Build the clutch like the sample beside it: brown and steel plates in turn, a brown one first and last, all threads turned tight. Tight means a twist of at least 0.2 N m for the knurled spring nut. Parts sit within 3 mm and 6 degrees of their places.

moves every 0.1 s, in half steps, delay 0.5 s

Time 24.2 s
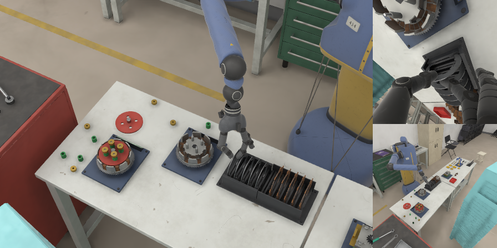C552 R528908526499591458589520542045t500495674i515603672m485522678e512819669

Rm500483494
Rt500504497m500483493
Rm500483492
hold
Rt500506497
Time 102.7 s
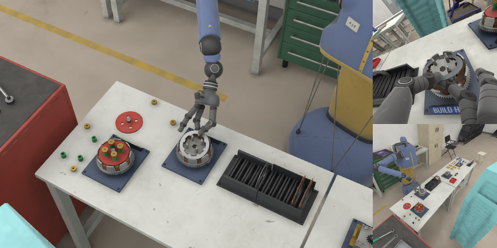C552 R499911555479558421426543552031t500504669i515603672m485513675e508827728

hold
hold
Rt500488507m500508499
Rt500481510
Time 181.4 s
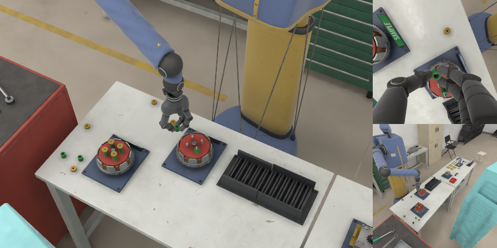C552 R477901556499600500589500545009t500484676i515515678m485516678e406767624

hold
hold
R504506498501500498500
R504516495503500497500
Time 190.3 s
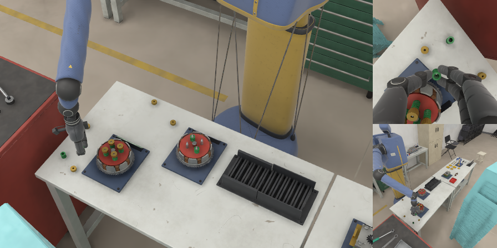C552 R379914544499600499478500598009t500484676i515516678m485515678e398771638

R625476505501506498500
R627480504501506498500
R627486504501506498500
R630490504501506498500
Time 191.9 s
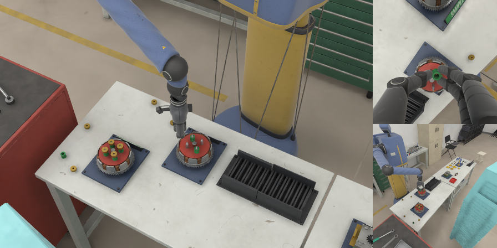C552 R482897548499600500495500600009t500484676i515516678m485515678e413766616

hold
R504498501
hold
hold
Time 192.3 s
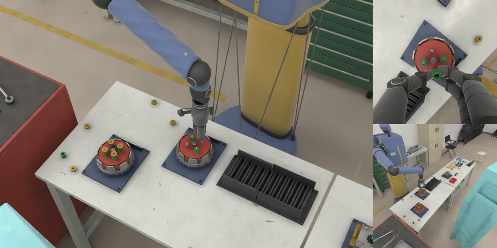C552 R499903548499600500495500600009t500484676i515516678m485515678e422773607

hold
R503498500
hold
hold
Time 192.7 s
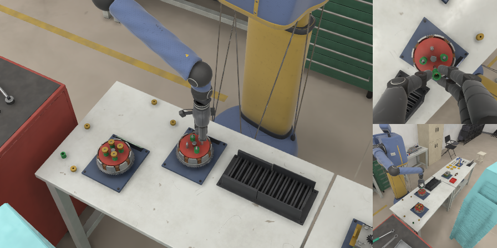C552 R500904548499600500495500600009t500484676i515516678m485515678e422773607

R503506497503504503500
R502514494505506507500
R503524497503504505500
R503530500
R502534501
R500532500
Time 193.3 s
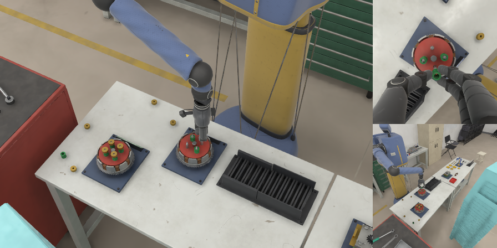C552 R500904548499600500495500600009t500484676i515516678m485515678e422773607

R502520501
hold
hold
hold
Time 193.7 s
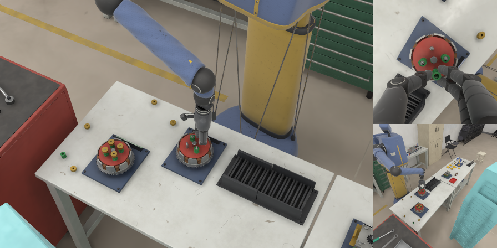C552 R500909548497600503498497600009t500484676i515516678m485515678e425777604

hold
hold
R500496500
hold
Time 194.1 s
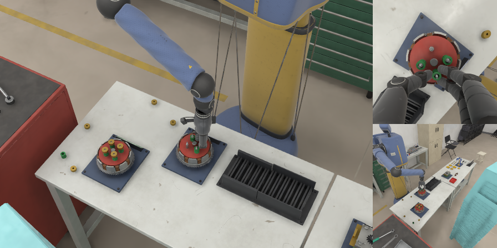C552 R500914548497600502498497600009t500484676i515516678m485515678e426780604

hold
hold
Rt500503499i500497499m500496499
Rt500499500i500499500m500499500
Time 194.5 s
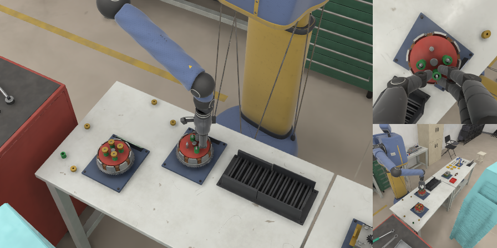C552 R500914548497600502498498600009t500484676i515516678m485515678e426780604

Rt500499500i500502500m500502500
Rt500498500i500503500m500503500
Rt500497500i500504500m500504500
Rt500494500i500505500m500505500
Rm500505499
Rt500497500m500503499
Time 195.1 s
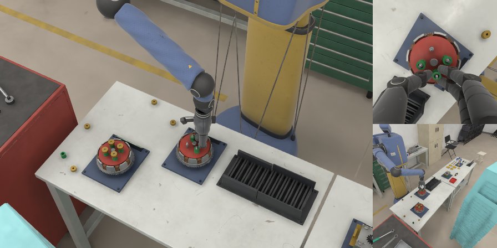C552 R500914548497600502498498600010t500483676i515516678m485516678e426780604

Rm500501500
hold
R504486501
R504462501
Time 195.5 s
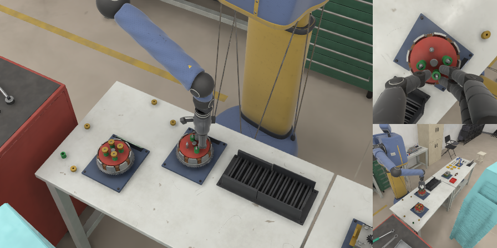C552 R500914548497600502498498600016t500480676i515519678m485520679e426780604

R494446501
R480442502
R453448500
R422460500
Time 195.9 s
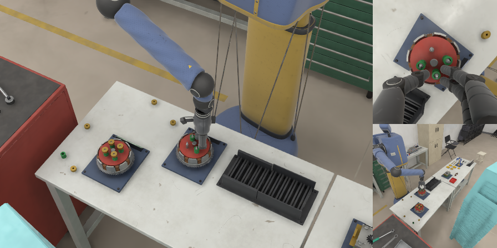C552 R500914548497600502498498600024t500476677i515522678m485523678e426780604

R398470501501498498500
R385478501500494500500
R382484501500490500500e451474556
R383488500500486500500e457474552
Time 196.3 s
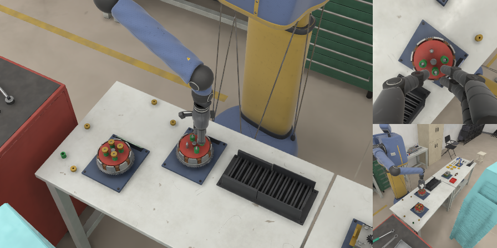C552 R497904548497600502498498600024t500476677i515522678m485523678e423773606

R381492500500486500500e458480554
R382496501498486499500e460484555
R379498501498486499500
R379502501500484500500
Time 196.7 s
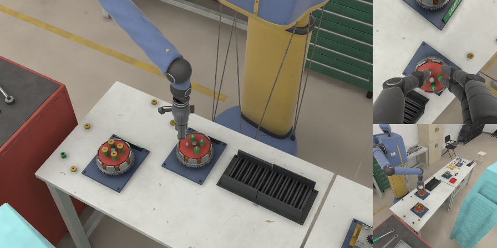C552 R476897548497600502496498600024t500476677i515522678m485523678e412767617

R384506502500486500500
R382504501497486500500
R382506501497486500500
R379508501499486502500
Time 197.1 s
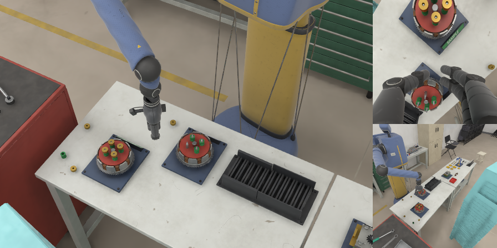C552 R450896548498600502486498599024t500476677i515522678m485523678e402761629

R381512500500486500500
R382516501498484499500e495508506
R382518501497486500500
R383520500499486502500
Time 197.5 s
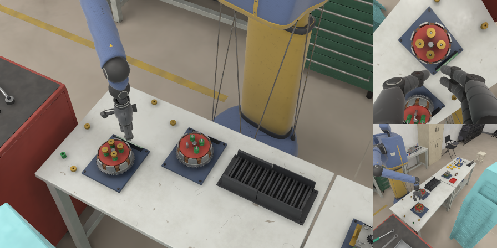C552 R423897548499600501475499597024t500476677i515522678m485523678e397760639

R387526502499488502500
R388532501499492502500
R395540501499496502500e517568473
R408550499e527580468
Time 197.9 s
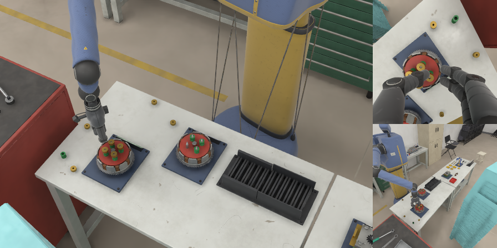C552 R396901548500600501464499593024t500476677i515522678m485523678e395760643

R433556502e531576463
R463548501499500504500
R487534500
R500514500
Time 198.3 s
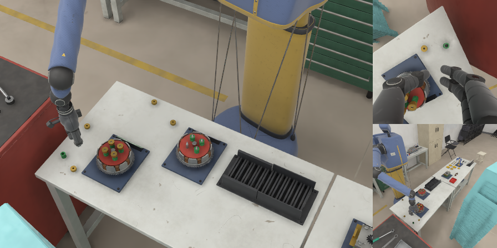C552 R370907548501600500456500590024t500476677i515522678m485523678e396765640

hold
hold
hold
hold
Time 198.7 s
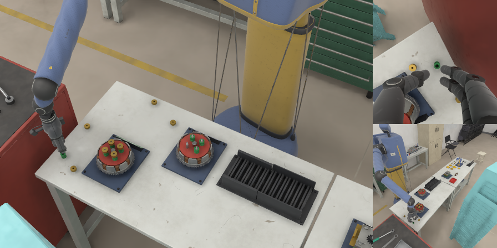C552 R354918548501600500455500589024t500476677i515522678m485523678e400779634

hold
R506496502
R506496502
hold
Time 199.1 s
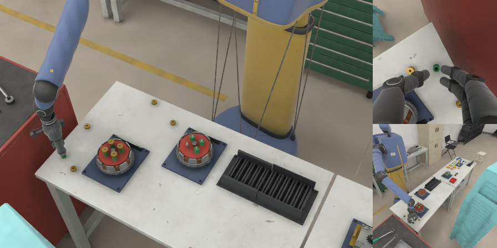C552 R354920548500600500455500589024t500476677i515522678m485523678e401780634

hold
R505516504t500496500i500504500m500504500
R503536505e514548483
R503540505501500498500m500503500
R503534503
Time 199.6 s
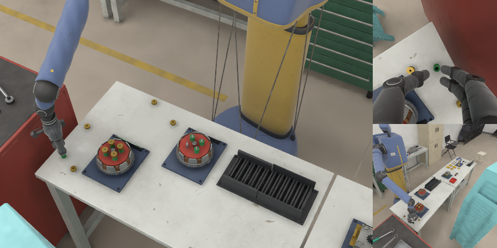C552 R354921548500600500455500589024t500476677i515522678m485523678e401780634

R503526500
R506528502
R503514503
hold
